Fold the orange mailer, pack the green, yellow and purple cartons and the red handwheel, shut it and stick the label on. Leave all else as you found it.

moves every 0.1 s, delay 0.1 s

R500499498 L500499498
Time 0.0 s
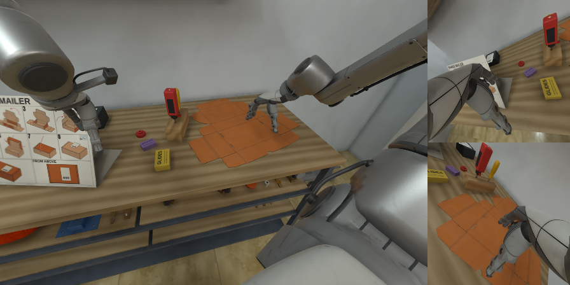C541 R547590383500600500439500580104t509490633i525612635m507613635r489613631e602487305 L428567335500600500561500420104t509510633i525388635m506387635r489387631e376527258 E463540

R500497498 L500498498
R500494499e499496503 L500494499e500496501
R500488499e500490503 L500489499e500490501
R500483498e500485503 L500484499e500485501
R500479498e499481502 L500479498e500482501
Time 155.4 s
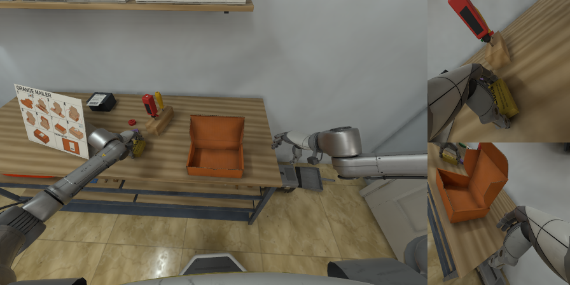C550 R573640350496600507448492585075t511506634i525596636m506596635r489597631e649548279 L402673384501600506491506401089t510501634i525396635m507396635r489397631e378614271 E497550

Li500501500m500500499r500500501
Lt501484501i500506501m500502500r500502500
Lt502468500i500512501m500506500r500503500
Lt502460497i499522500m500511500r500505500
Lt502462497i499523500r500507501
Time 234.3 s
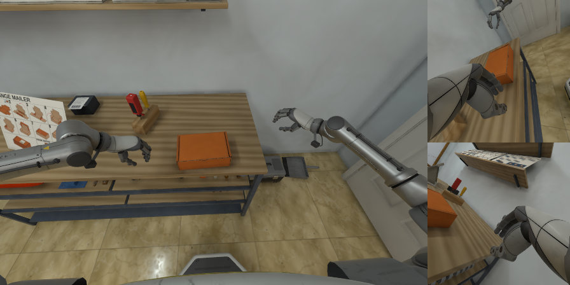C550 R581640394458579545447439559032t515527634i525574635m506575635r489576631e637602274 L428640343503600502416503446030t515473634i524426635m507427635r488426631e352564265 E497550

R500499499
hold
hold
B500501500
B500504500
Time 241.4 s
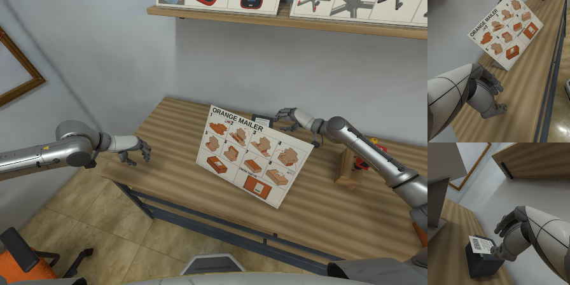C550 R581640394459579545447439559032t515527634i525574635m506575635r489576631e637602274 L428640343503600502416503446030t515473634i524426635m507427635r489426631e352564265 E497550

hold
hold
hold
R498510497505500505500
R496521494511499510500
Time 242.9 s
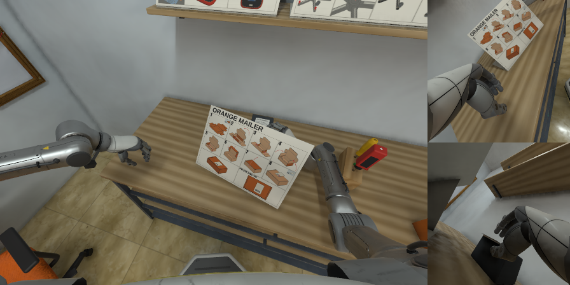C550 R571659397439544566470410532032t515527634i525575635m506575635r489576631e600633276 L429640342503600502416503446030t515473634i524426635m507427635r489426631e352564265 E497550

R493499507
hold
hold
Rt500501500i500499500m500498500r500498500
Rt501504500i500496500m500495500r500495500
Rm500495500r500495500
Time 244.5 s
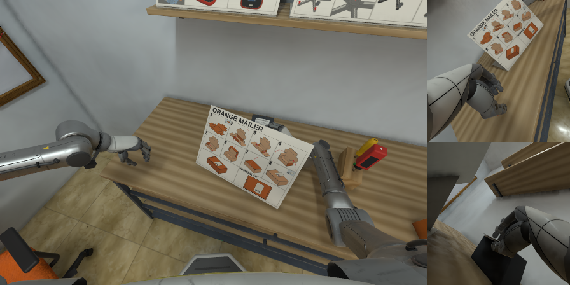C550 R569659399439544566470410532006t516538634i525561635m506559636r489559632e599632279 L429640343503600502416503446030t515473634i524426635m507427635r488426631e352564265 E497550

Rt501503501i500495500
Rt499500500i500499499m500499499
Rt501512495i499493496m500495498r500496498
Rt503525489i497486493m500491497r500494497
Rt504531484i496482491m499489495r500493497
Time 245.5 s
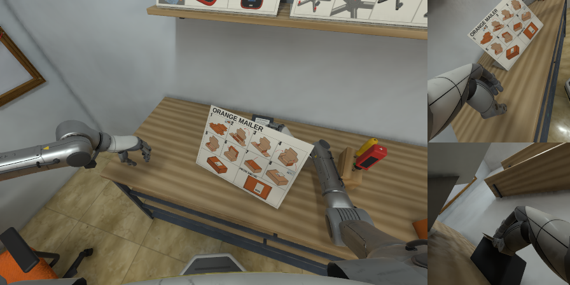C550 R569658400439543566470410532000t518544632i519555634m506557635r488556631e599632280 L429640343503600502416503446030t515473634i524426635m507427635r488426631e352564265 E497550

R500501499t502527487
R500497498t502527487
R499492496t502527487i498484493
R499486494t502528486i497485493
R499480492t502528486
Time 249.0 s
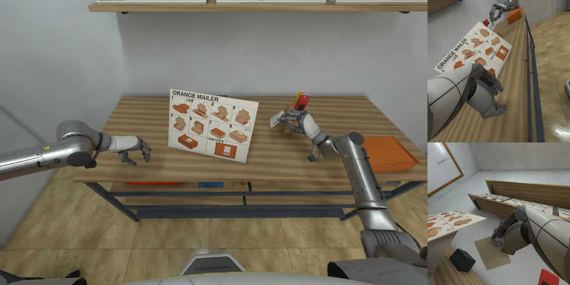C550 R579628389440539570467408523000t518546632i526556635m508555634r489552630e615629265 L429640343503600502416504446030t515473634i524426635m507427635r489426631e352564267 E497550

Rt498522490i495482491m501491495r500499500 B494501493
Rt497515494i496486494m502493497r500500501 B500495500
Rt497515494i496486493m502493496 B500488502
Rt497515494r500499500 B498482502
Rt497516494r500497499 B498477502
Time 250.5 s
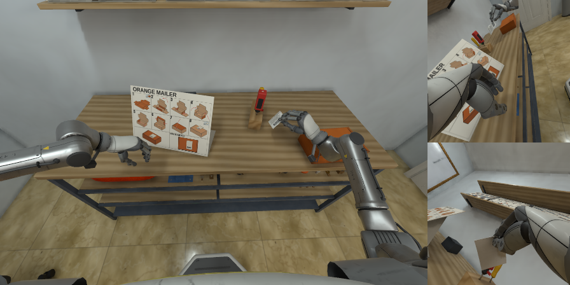C550 R579628389440539570467408523000t518545633i524555635m506553634r489549629e616629263 L429640343503600502416504446030t515473634i524426635m507427635r488426631e352564265 E497550

Rt495516493i497489495 B494430504
Rt495517493 B494428504
Rt495516493 B493426504
Rt495516493 B493425504
Rt495516493 B493425505
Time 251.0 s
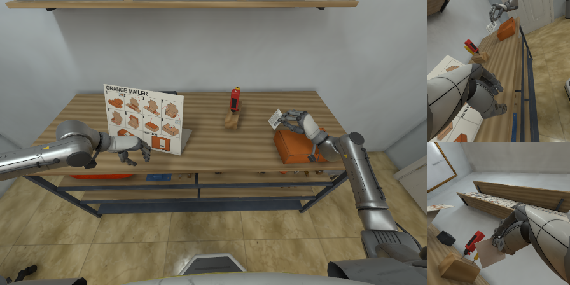C550 R579628389440539570467408523000t518545633i526554635m505554634r489549629e616629263 L429640343503600502416503446030t515473634i524426635m507427635r488426631e352564265 E497550

Rt495516493 B493426505
Rt495516494 B493426504
Rt495516494 B493427504
Rt495516493 B494428504
Rt494516493i496488495 B494431504
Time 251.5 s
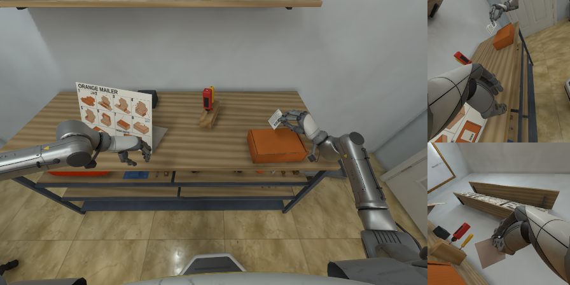C550 R579628389440539570467408523000t518545633i526554635m505554634r489549629e619629263 L428640343503600502416503446030t515473634i524426635m507427635r488426631e355564265 E497550

Rt494516493 B494434504
Rt494516493 B494436504
Rt494516493i498486493 B494439504
Rt494516493 B495443503
Rt494516494i498487494 B495448503
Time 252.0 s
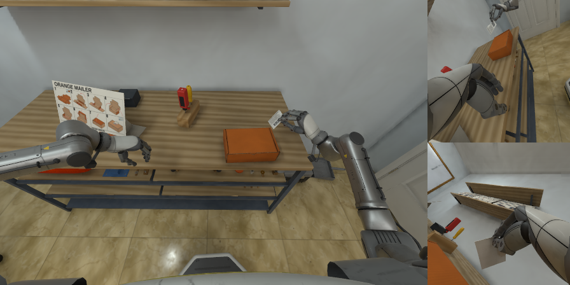C550 R579628389440539570467408523000t518544633i525554635m505553634r489549629e618629263 L428640343503600502416503446030t515473634i524426635m507427635r488426631e354564265 E497550

Rt494517493i496490495 B496453503
Rt493517493 B496458502
Rt493517493 B496462502
Rt493516493i497487494 B497467502
Rt493516494 B498473502
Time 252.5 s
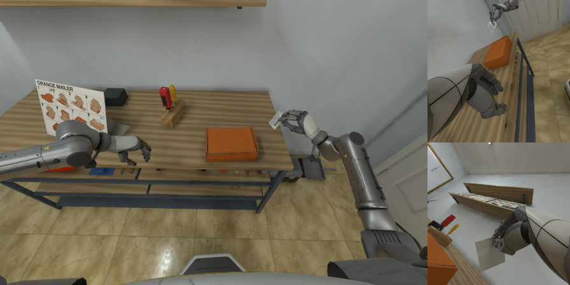C550 R579628389440539570467408523000t518545633i524555635m505553634r489549629e615629263 L428640343503600502416503446030t515473634i524426635m507427635r489426631e351564265 E497550

Rt493516494 B498480501
Rt493516494 B498485501
Rt492516494 B499491500
Rt492516493
Rt492516493
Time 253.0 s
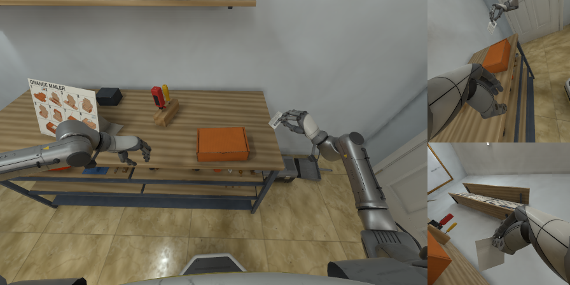C550 R579628389440539570467408523000t518545633i523555635m505553634r489549629e615629263 L428640343503600502416503446030t515473634i524426635m507427635r488426631e351564265 E497550

Rt492516493
Rt492516493i498486493
Rt492516493
Rt492516493
Rt492516493i499485493
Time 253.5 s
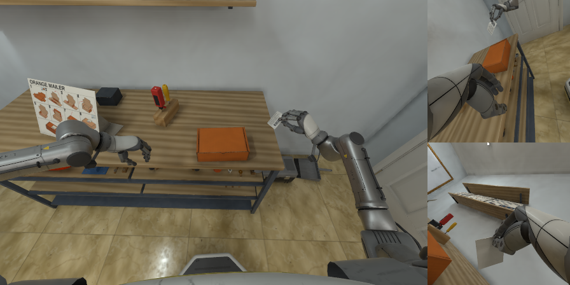C550 R579628389440539570467408523000t518545633i522555635m505552634r489549629e615629263 L429640343503600502416503446030t515473634i524426635m507427635r488426631e352564265 E497550

Rt492516493
Rt492516493
Rt492516493i497488495
Rt492516493
Rt492516493e487508503
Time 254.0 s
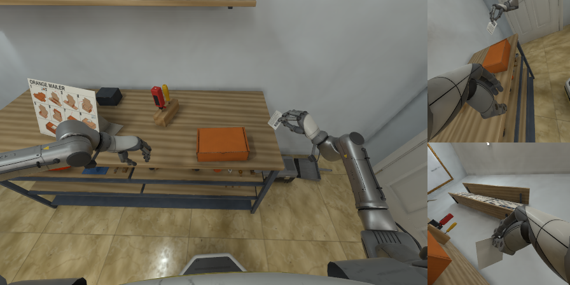C550 R579628389440539570467408523000t518545632i526554634m505553634r489549629e615629263 L429640343503600502416503446030t515473634i524426635m507427635r489426631e352564265 E497550

Rt492517493e476515504
Rt492518492i496488494m501494496e472516505
R494500498499502502500t492519491i496487493e471515502 L504500503
R481502497498505507500t492520491i496486493e471517492 L515500512500502500500
R469503495496508511500t492521490i496484492m499493496e469519484 L527501521500504500500
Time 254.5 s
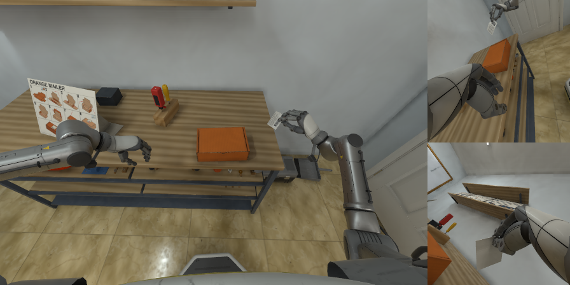C550 R577628388441538571470408525000t518545632i525554634m507553634r489549629e602638263 L430641344503600502416503446030t515473634i524426635m507427635r489426631e353566268 E497550

R463504494496510513500t493524489i496482491m498492496r500499500e467519480 L535501529500505500500
R460504494496511514500t493525489 L538501532500505501500
R459504494496511515500t493524488i495483491 L540502533501505501500
R460503493496511515500t493524488m500491495r500499500 L540502532501505500500
R460503493495511515500t493523489e457512483 L539501532501505500500
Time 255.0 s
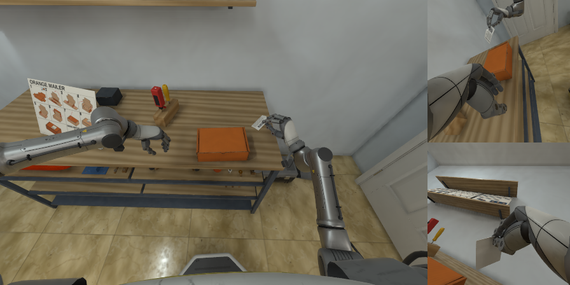C550 R559630386445531577496406534000t518546632i525554635m505553634r489548629e587645253 L447642358502600501412503453030t515473634i524426635m507427635r488426631e363575285 E497550

R459503493495511515500t492523489e457509485 L539501532501505500500
R459504494496511514500t492523489m499492495e461506487 L539501533501505500500
R460503494496511514500t492523489r500499500 L540501533501505500500
R460502494496510515500t492523489e492501498 L540502533501504501500
R460502494496510514500t492523489m500492495e499500504 L539502532501504501500
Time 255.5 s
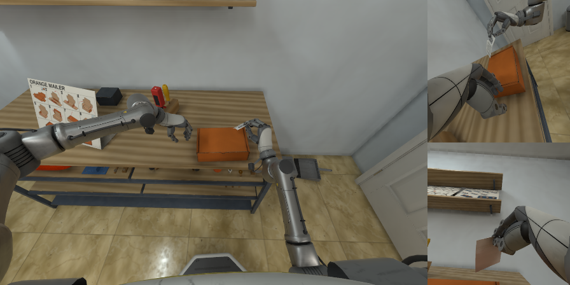C550 R538632384454524585528413540000t518546632i525554635m506553634r489547630e568649245 L468644376503600500408503462030t515473634i524426635m507427635r489426631e383580305 E497550

R463503494495510513500t492523489i495482491e489500506 L539501533501505500500
R469503495496508511500t492523489e483500506 L538501531501505500500
R483501497498504506500t492523489e490500505 L534501528501504500500
Rt492523489e498500503 L525501521501503500500
Rt491523489 L513499510
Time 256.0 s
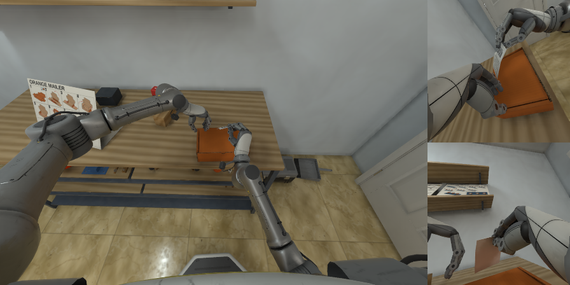C550 R521633382462521590552424539000t518546632i526554635m507553634r489546630e563649246 L488645393502600500405502470030t515473634i524426635m507427635r489426631e408581321 E497550

Rt491523489
Rt491523489 L499499498
Rt492523489
Rt492523489
Rt492523489
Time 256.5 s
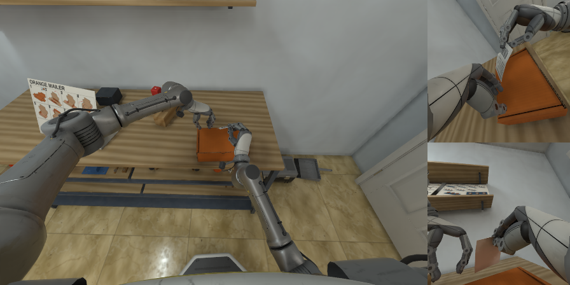C550 R521633382462521590551424540000t518546632i526554635m507553634r489546630e563649246 L491645396502600500404502471030t515473634i524426635m507427635r488426631e413581322 E497550

Rt492523489
Rt492523489
Rt492523489
Rt492523489
R500502499500502500500t492523489
R499507499500507502500t492523489e492499505
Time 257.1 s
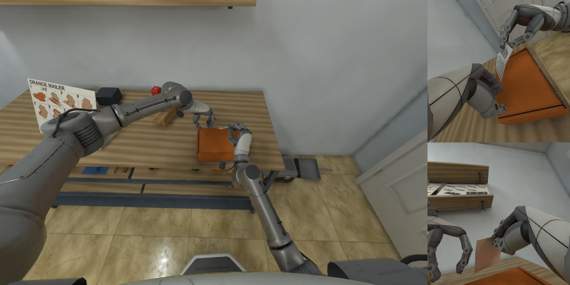C550 R521633382462521590552424539000t518546632i526554635m507553634r489546630e563649246 L491645396502600501404502471030t515473634i524426635m507427635r489426631e412581322 E497550

R497511500501512504500t492523489e490499509
R497511500501514505500t492523489e490499513
R497509500501512504500t492523489e491499513
Rt492523489e494499509
Rt492523489
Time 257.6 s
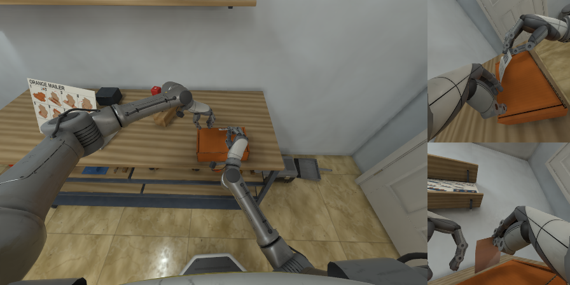C550 R521639382479518596563427528000t518546632i526554635m507553634r489546630e559649249 L491645396502600500404502471030t515473634i524426635m507427635r489426631e412581322 E497550

R501499499t492523489
Rt492523489
Rt492523489
Rt492523489m499492496
R500499499t492523489
Rt492523489
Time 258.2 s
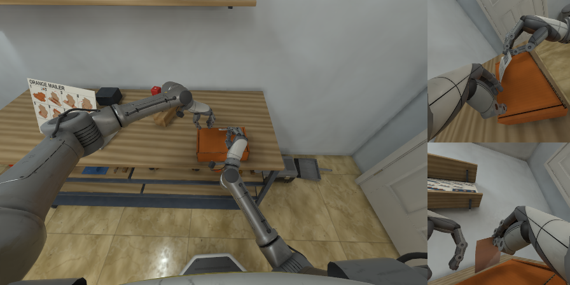C550 R521639382479518596563427528000t518546632i526554635m507553634r489546630e559649250 L491645396502600500404502471030t515473634i524426635m507427635r489426631e412581322 E497550

Rt492523489m499492495
Rt492523489i495482490
R500502499t492523489e503499505 L506500499
R500507499t492523489i495481490m500491495e510499510 L519502500
R501512499498500500500t492523489e515498512 L533504501
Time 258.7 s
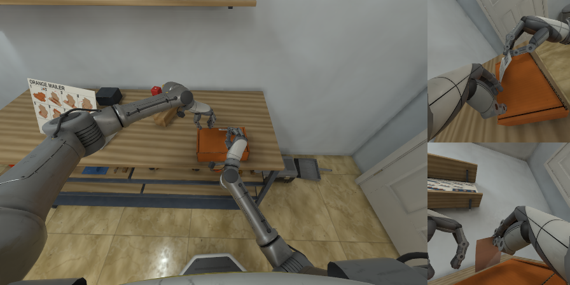C550 R521640382479518596563427528000t518546632i524555635m506553633r489546630e559649250 L493646396502600500404502471030t515473634i524426635m507427635r488426631e413581323 E497550

R502514498493500500500t492523489m499492495e514499507 L543506501
R502512496488500500500t492523489m498494496e514499503 L546508500
R501511494486500500500t492523489m498493496e515499504 L542510499
R500511494486500499500t492523489m499492496e517498507 L532511500
R500511495486500499500t492523489e519497511 L517512500
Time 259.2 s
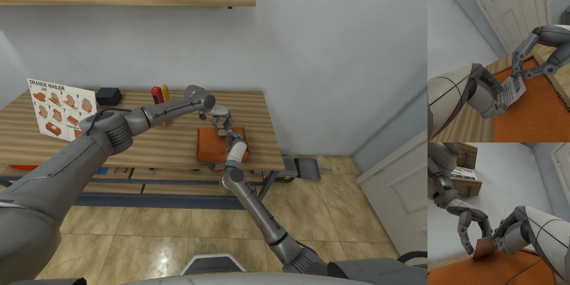C550 R521648381480534592563433539000t518546632i525554635m506553634r489546630e567648252 L514651397502600500404502471030t515473634i524426635m507427635r488426631e431583326 E497550

R500509496487500500500t492523489m500492495e517496512 L505513499
Rt492523489e510497509 L500513499
R499500498498499499500t492523489 L499511498
Rt492523489m498493496 L499508498
R500500499t492523489
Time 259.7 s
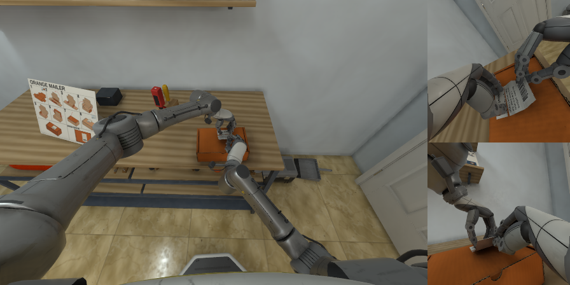C550 R521651380480547586562438548000t518546632i525554635m508553634r489546630e573647256 L517655398502600501404502471030t515473634i524426635m507427635r488426631e438586326 E497550

Rt492523489m499492495 Lm500499500
Rt492523489m500491495 Lt500496500i500502500m500501500
Rt495514494i497488494m500495497 Lt501492499i500504499m500502500
Rt499503499i500498499m499498499 Lt501490498i500505499
Rt500499500i500501500m498500500r500501500 Lt501491498
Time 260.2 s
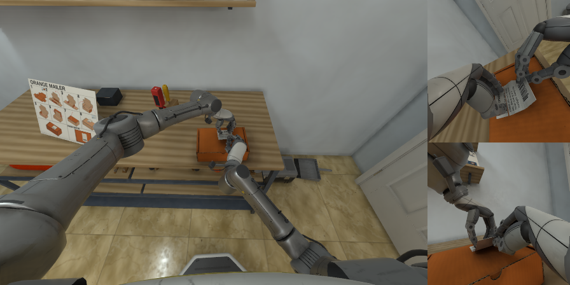C550 R521651380480547586562438548000t518546632i525554635m507553634r489546630e574647257 L517655398501600500404501471027t515472634i524429635m507428635r488426631e438586327 E497550

Lt500493499i500501500
Rt500499500i499501500m499501500r500502500 Lt500497500i500499500
Rt500499500i500501500r500502500 L499507498t500499501i500498501m500499501
Rt499496500i500504500m500504500r500504500 Lt500500501i500497501m500498501
Rt498490501i501511500m500510500r500508500
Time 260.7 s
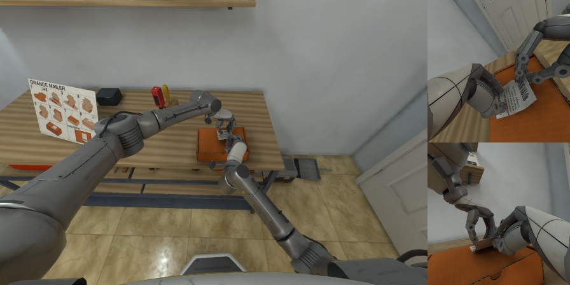C550 R521651380480547586562438548000t518544632i525557635m505555634r489549629e574647257 L517655398501600501404502471023t515469633i524430635m507429635r488426631e438586327 E497550

Rt498487501i500509500m501512500r500513501 Lt500501500
Rt497486502m501508501r500509501 Li500498500
Rt498488502r500511502 Lt500501500
Rt499498501r500505501 Lt500501501
Rt500508499i499497499m500498499r500500501
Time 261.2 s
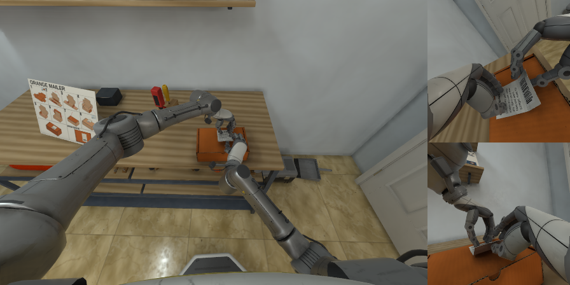C550 R522651380480547586562438548019t516532633i525566635m506567635r489564631e574647257 L517655398502600501404502471025t515471633i524429635m507429634r488426631e438586326 E497550

Rt501515497i499493498m500497499 Lt500500501
R500499498t501516495i499492497m500496498
R502499492t500510497i500496499m500498499r500497499e511498502
R506499486t499503499i500501501m500501500r500498499e519497500
R512497482t498493501i501512503m500509502r500508500e520498492
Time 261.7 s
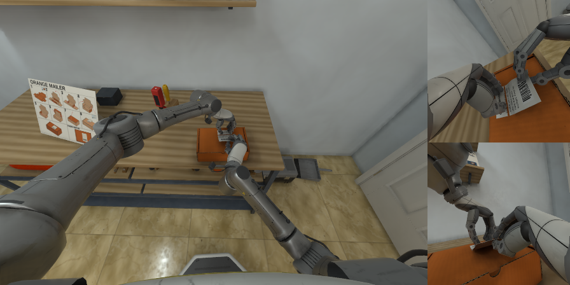C550 R522652377480547586562438548006t517540633i524560633m506564634r489562631e577647256 L517655398502600500404502471024t516468633i524427635m507428635r488426631e438586326 E497550

R522493479t496480501i501523503m500520502r500516501
R536490478t496476500i500523501m500516501r500521500 Lt499504501
R544487480499498499500t497480499i500517500m500515500r500514500 L497503498
R541488487498495495500r500512499 L498494494
R532489494496492490500t499497500 L499488488t499505501
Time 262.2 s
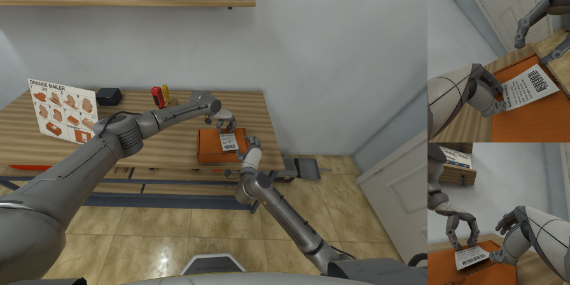C550 R537648369479548585560438550057t512513634i525587635m506586635r489584632e590645249 L517655397502600501404502471024t516467633i524427635m507427635r488426631e437586326 E497550

R526490497495490487500t500501500 L499490478t499503500i500499500m500499500
R523489498495488487500r500501500 L499500474
R522489499495488486500 L499511482
R523490499495488486500 L499515492
R523491500494488486500
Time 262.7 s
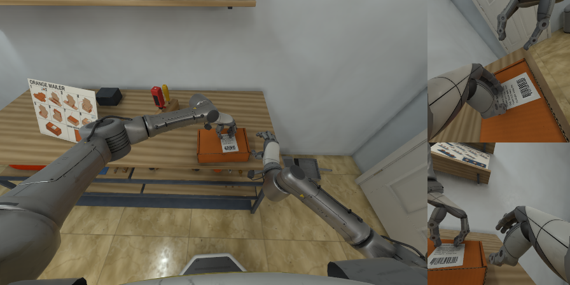C550 R551643367477561576534432565060t512512634i525588635m506589635r489589631e618630253 L517655389502600501404502471030t515472634i524426635m507426635r488426631e428588324 E497550

R522490500494488486500 L499502497
R521490500494488486500 L499493494e496495502
R521490500494487486500 L500487487t500499501
R520489499495487486500e533431526 L500489478
R519489498495487486500e528415537 L500501473
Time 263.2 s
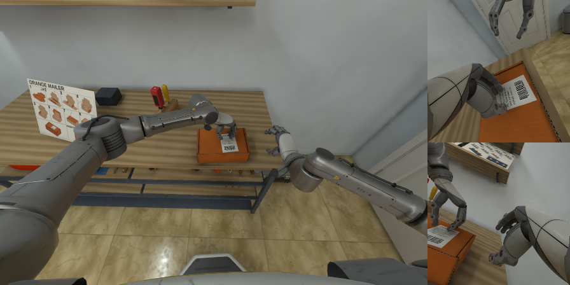C550 R562639366478574564500435576060t512512634i525588635m506589635r489589631e640602261 L517652385502600501404502471030t515472634i524426635m507426635r488426631e425587324 E497550

R521490499494488486500e519406541 L498511483
R520491500494491488500e508422532 L499514494
R513495500496495493500e502457516 L499509499
R498500499501501501500e499506500 L499499499t500500499
R495501500e499518496 L500499499
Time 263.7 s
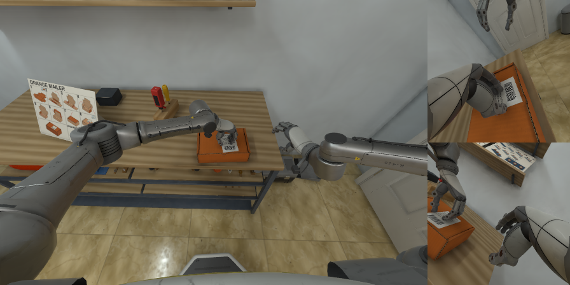C550 R571636366483581556478441578060t512512634i525588635m506589635r489589631e649568276 L517656379502600500404502471029t515472634i524426635m507426635r488426631e422590322 E497550

hold
hold
hold
R499498498499498498500e499490507 L498502498
R501498498498497497500e499481511 L497502498t500503500i500497500m500497500r500497500
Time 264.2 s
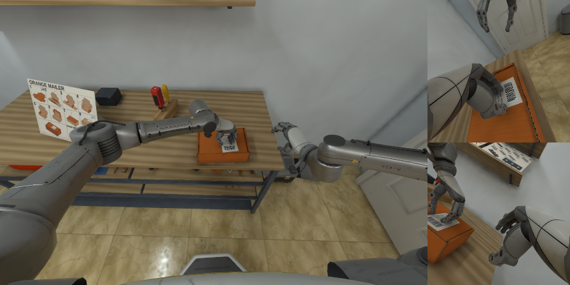C550 R570636366483580557479441578060t512512634i525588635m506589635r489589631e649569275 L517656379502600501404502471030t515473634i524426635m507426635r488426631e422590322 E497550

R501498499498498498500 L497491498t499506500i500494500m500493500r500494500
L494478498500499500500t498512500i500491500m500489500r500491500
L481473496501496498500t498512500i500489500m500488500r500490500
L465478491502493496500i500491500r500491500
L453485489503491495500
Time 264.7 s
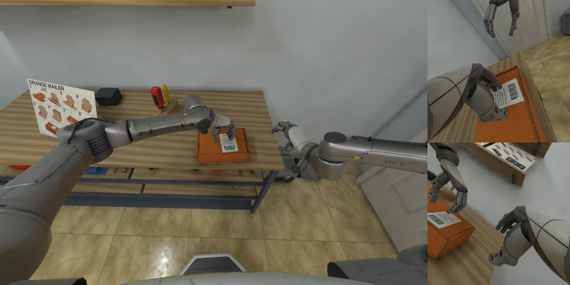C550 R570636366483582555476443578060t512512634i525588635m506589635r489589631e648564277 L511648378504600502406504467054t513484634i524415635m507413635r488415631e416587321 E497550

L450490490503490495500
R499499499 L451493490502489495500
L452493490502489495500
L452492490502490495500
L451492489502490495500
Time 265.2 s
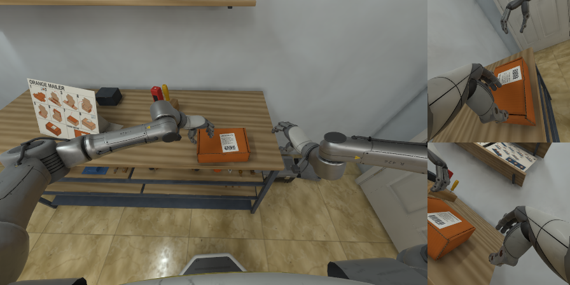C550 R571636366483582555476443578060t512512634i525588635m506589635r489589631e649564277 L484642373513599510415516449059t512487634i524412635m507411635r488411631e386591303 E497550

L450493489502489495500
L452493489503490495500
L457494491503491495500
L465495493502492496500
L479497495
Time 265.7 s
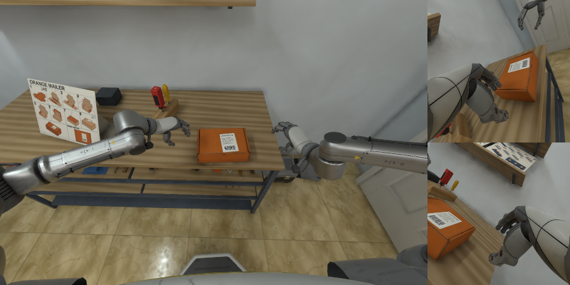C550 R571636366483582555476443578060t512512634i525588635m506589635r489589631e649564277 L462638369519597517427526436059t512487634i524412635m507411635r488411631e370592284 E497550

hold
hold
hold
hold
hold
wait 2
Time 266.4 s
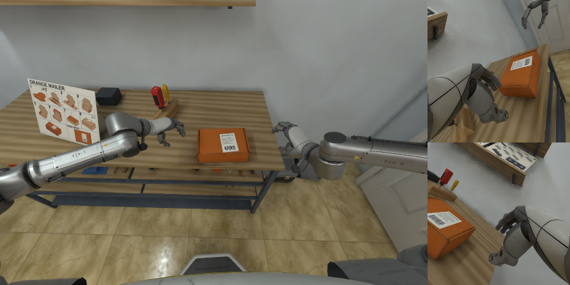C550 R571636366483582555476443578060t512512634i525588635m506589635r489589631e649564277 L460638369519597518428526436059t512487634i524412635m507411635r488411631e369592283 E497550

hold
hold
L499499499
R499499499
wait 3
R490500508506502501500 L514502505499503502500t501495500i500503500m500503500r500504500
R480500517512505502500 L530504510497507504500t501492500i500507500m500507500r500507500
R475502523515507503500 L542505515496511506500t502489500i500510500m500510500r500510500
